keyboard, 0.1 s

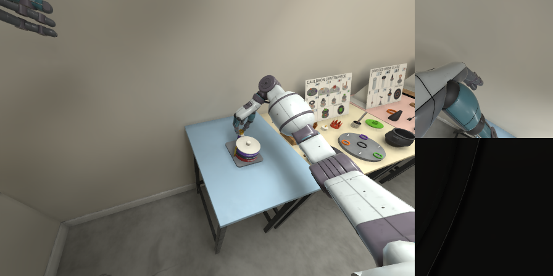R 187 548 627, 0 100 0, -96 0 -27, 8, tips 15 40 154, 27 82 155, 8 55 87. L -384 47 458, 73 46 50, 66 -32 -68, 119, tips 21 14 152, 30 -130 154, 6 -130 154. Base. Camera 1516, 0 70 72, 100 0 0

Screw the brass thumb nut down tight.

R> x8 thumb -1 -6 2 index -1 6 1
